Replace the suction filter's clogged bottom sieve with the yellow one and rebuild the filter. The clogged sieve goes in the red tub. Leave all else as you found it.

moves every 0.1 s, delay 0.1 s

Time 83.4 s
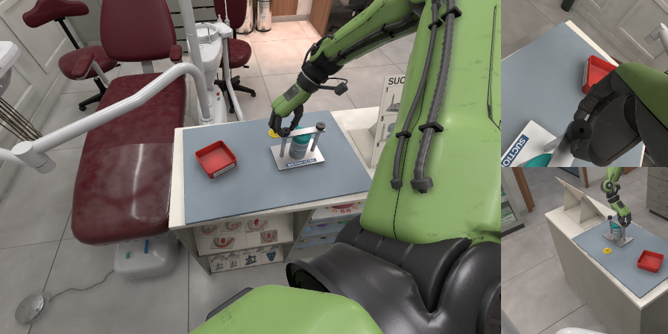C554 R530620373509599506410510457020t514530624i524565625m506564624r490541558e563521333

R501500500499465498500t502509498i499492498m500497499
R501501501498466500500t503513496i499490497m500495498r500501499
R502501501497466503500t503515496i498489497m500493498r499502499
R503501501497469506500i498488497
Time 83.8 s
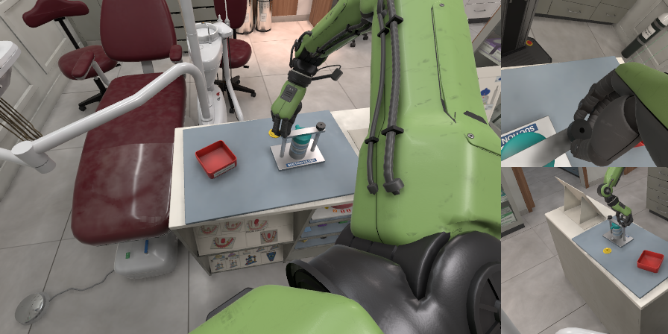C554 R530620373504600507445508417019t514530624i524565625m506564624r490543556e550525338

R503501502498474508500i498489497
R502501502499485506500m500494497
R502501501500495502500t504512496i499491497m500495497
Rt504510497i499492498
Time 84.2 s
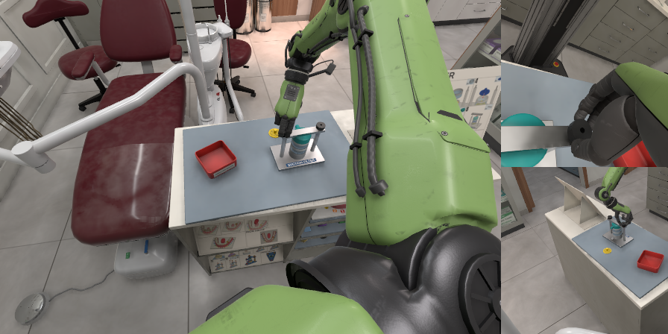C554 R530620373494600504467502406019t513531624i524565625m506564625r489543555e546528340

Rt504509498m500496498
Rt503508498i499493498
Rt501503499i500497499m500499499
R502501501500503499500t500499500i500501500m500501500
R501501501501513495500t500498500i500502500m500502500
R500500500502524492500t500497500i500503500m500503500
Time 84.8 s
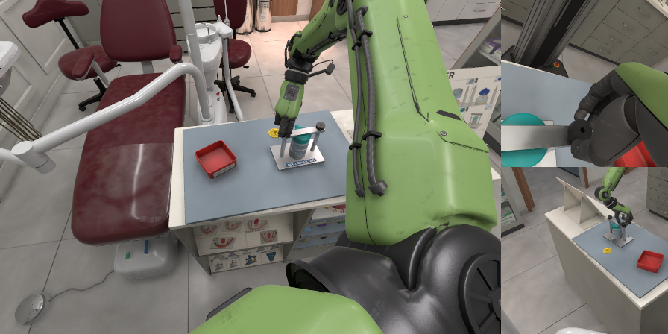C554 R530620373495600504466502406021t513530624i524566625m506565624r489543555e546528340

R500500500503530493500t500496500i500504500m500504500
R499500500503533495500t501494500i500505500m500505500r500498504
R499500499503534498500i500503500m500505501r500499505
R499500499502534501500i500501500m500502501r500499505
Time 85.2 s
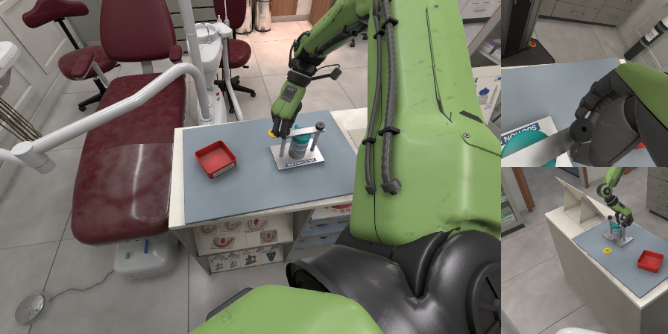C554 R530620373509599507427512432032t514524624i524572625m506571625r489542557e556522336

R500499500500536502500t501498501r501499506
R500499501497537503500
R500499501493539503500r500499504
R500500502490541504500r500499502
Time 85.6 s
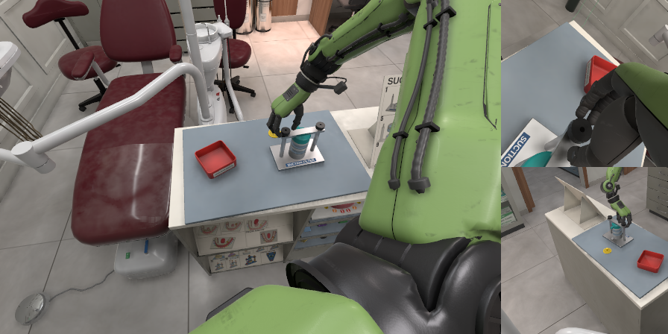C554 R530620373509600502404509474036t515522624i524572625m506572626r490541564e566521332

R501500503488538504500
R501500502488531504500
R500500501493518503500
hold
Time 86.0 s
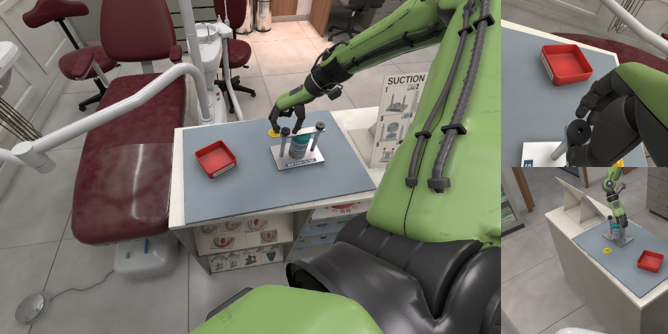C554 R529620373499598483404504528036t515521625i524572625m506572626r490540566e576524328

hold
hold
hold
Rt500506500i500495500m500494500
hold
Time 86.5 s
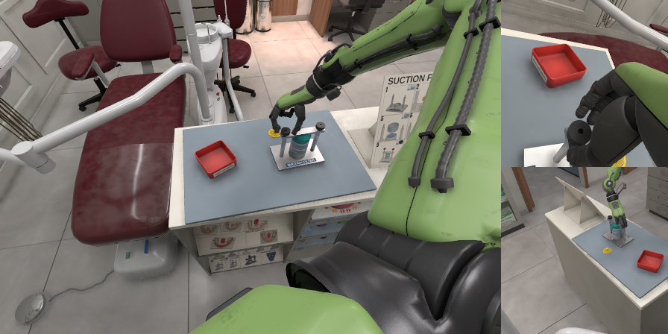C554 R529620373497598481406504533035t515522625i524572625m506572626r490540566e577524328

Rt500506500i500495500m500494500
R500500500500499499500t500502500i500499500m500499500
R500500500500498499500t501513497i499494499m500494498r500500499
R499500500501498500500t502525491i498489496m500489495r500500497
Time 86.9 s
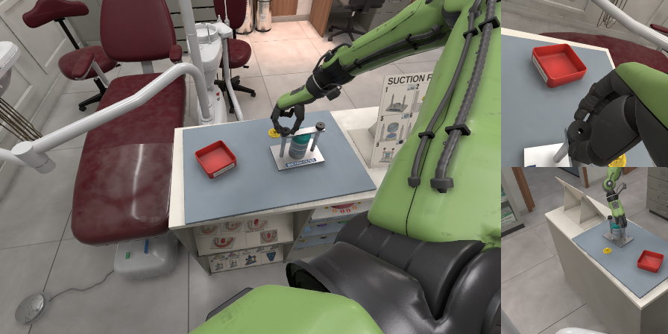C554 R529620373498598481405504532024t515527625i524567625m506566626r490540566e576524328

Rt504532487i498484495m500485494
R499499500501497500500t503524491i499489496m500492496r500500497
R498499499505487498500t502520493i499490497m500493497r500500497
R498499498509476497500t502518494i498491498m500494498
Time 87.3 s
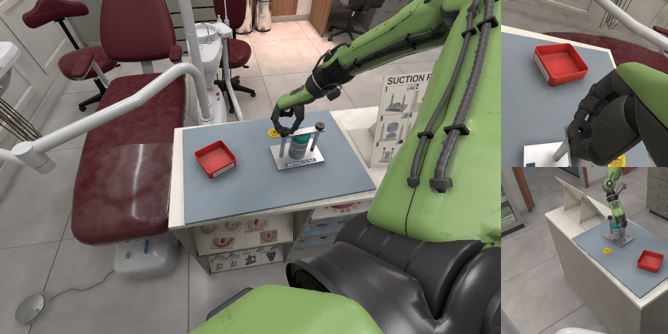C554 R529620373500599483404504527018t515531624i524565625m506562624r490540562e575523328

R498499497511467497500t502516495i499493498m500495498r500500497
R499499497511461497500t501513496m500496498r500501497
R499500498508461497500t501511497i499494499m500496499
R500500498505462497500t501509498i499495499m500496499r500501498
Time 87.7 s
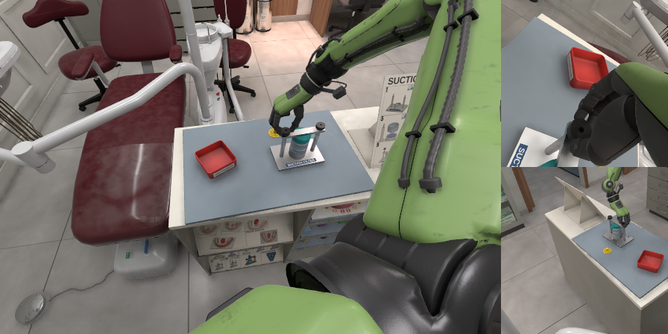C554 R530620373507600500402507484019t515531624i524565625m506564625r490540559e569522331

R500500499501464498500t502510497i499494498r500501498
R501500500499465498500i499494498
R502500501498465500500t502508498i499495499m500497498r500501499
R502501501497466503500t502509498i499494499m500495498r500501499
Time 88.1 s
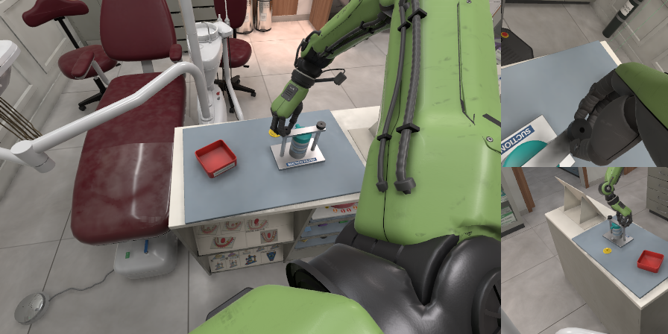C554 R530620373507599508430511429020t515531624i524566625m506564625r490542556e553523337

R502501501497469506500t502513496i499491498m499493497
R503500501498474508500t503515496i499490498m499492497
R503500501499485506500t503514496i499491498
Rt504513496m500493497
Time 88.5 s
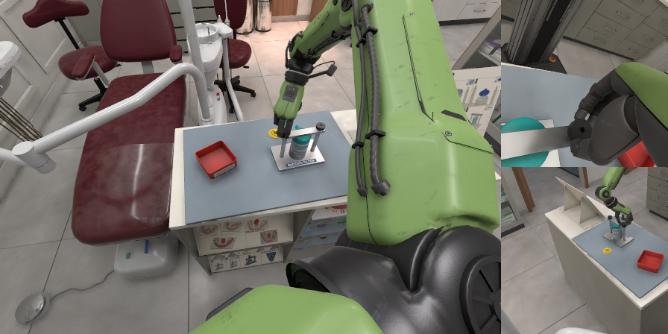C554 R530620373496600505463503407019t514531624i524566625m505564625r490543555e547528339

Rt503511497i499493498m501494497
R501501501500500500500t503509497i499494498
Rt503508498i499493498m500495498
Rm500495498
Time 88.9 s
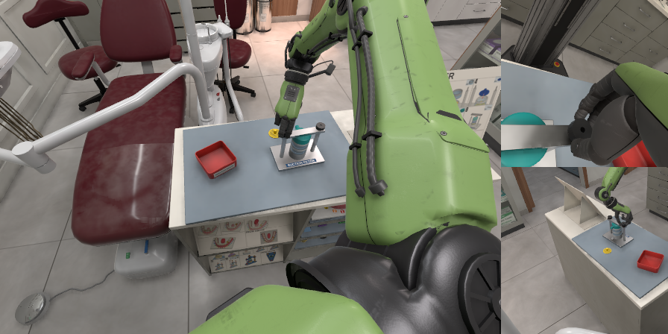C554 R530620373494600505468503405019t514531624i523566625m506564625r490543555e546528340

Rt502508498i499494499
Rt501503499i500498499m500498499
R502500501500504499500t500499500i500501500m500501500
R501500500501513495500t500498500i500502500m500502500
R500500500502524492500t500497500i500503500m500503500
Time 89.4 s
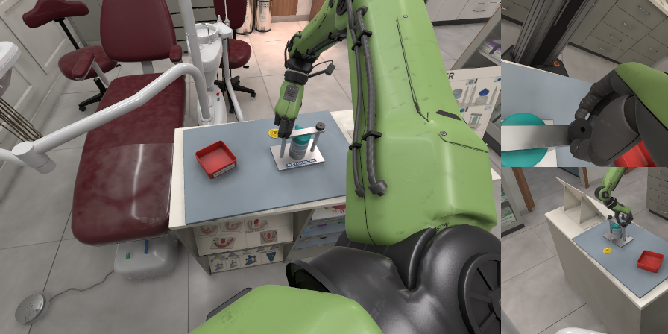C554 R530620373496600505464503407022t514530624i524568625m506566625r490543555e546528340

R500500499503531493500t500496500i500504500m500504500
R500500499503533495500t501494500i500505500m500505500r500498505
R499500500503534498500i500502500r500499505
R499500500502534501500t501496500r500499505
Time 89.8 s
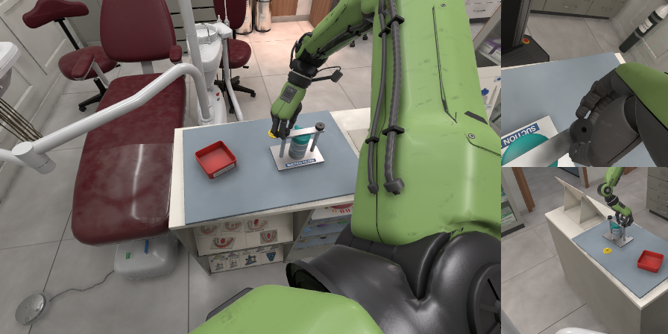C554 R530620373509599508423512438033t515524624i524573625m506571625r490541559e556522336

R500499500499535503500r500499506
R500499501497537503500
R500500502493540503500r500499504
R500500502490541503500
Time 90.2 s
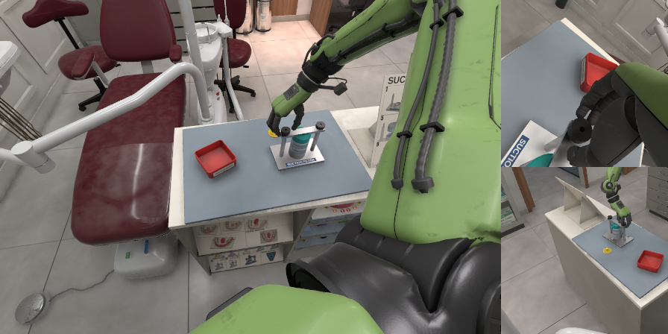C554 R529620373509600500402508481035t515522624i524572625m506572625r490540565e566522332

R500500502488537504500
R501500502488531504500
R501500502493518503500
R500500500498506501500
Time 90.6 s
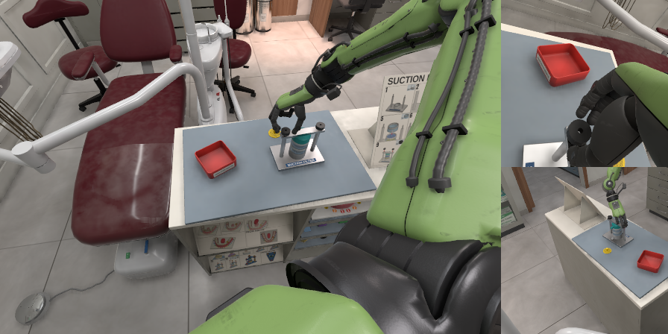C554 R530620373498598481406504532035t515522624i524572625m506572625r490540566e576524328

hold
R499500500
Rt500503500i500497500m500496500
Rt500504500i500496500m500495500
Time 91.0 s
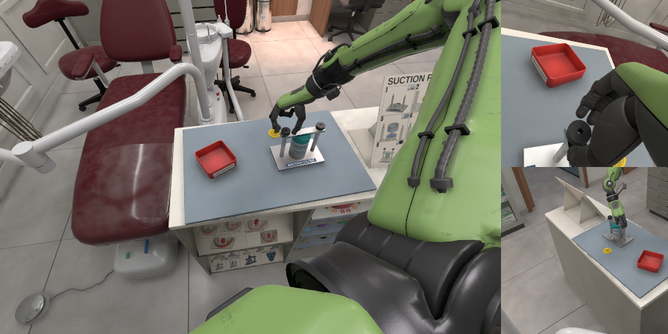C554 R529620373498598481406504533034t515522624i524571625m506571625r490540566e577524328

Ri500496500m500495500
R500500499500499500500t500503500i500496500m501495500
Rt500503500i500496500
R500500500500499500500i500496500
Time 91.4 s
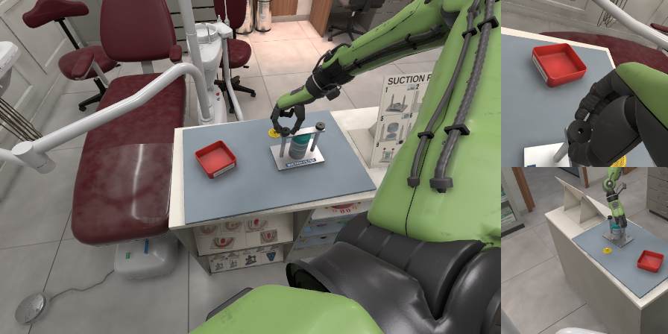C554 R530620373498598481406504532025t515526624i524567625m506566625r490540566e576524328

R499500500501498500500t500503500m500499500
R499500500501498500500t501515496i499493498m499492497r500500499
R500500500501496500500t503531488i498485495m499484493r500500497
R499500499505487498500t504536483i498482493m499483491
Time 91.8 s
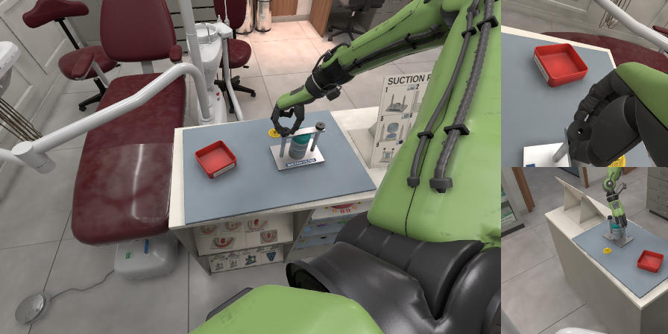C554 R530620373499598482404504529019t515530624i524564625m506562625r490540565e576524328

R498499498509476497500t503530487i498484494m499486493r500500497
R499499497511467496500t503527489i498485495m499487494r500500497
R499499497511462497500t503522492i497488496m499489496
R500499497508461497500t502517495i498490497m500492497r500500497
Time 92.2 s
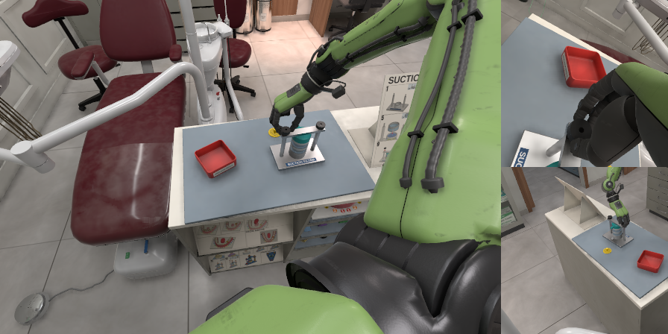C554 R530619373507600497401507491018t515530624i524564625m506562625r490540561e571522330

R501500498505462497500t502512497i498493498m500494498r500501497
R501500499502464497500t501508498i499494499m500495498
R501500500500465498500t501506499i500496500m500496499r500501498
R502501501498466501500t501504499i500497500m500497499r500501499
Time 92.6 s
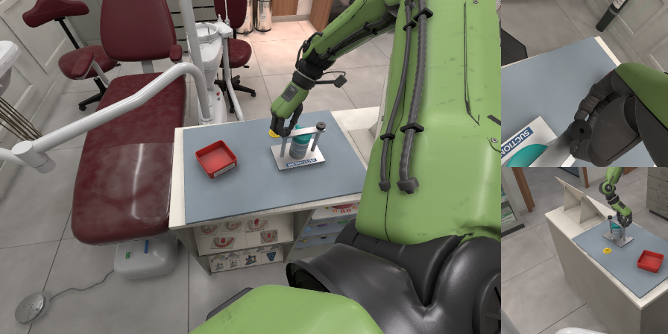C554 R530620372509599507421511440020t514529624i523565625m506563626r490541558e560522334

R502501502497466503500t501503499
R503501502497469506500t502502499r500501501
R503501502498474508500t502501500i499497499m500497499r500500502
R503501502499484506500t502503500i499496499m500496499r500500503
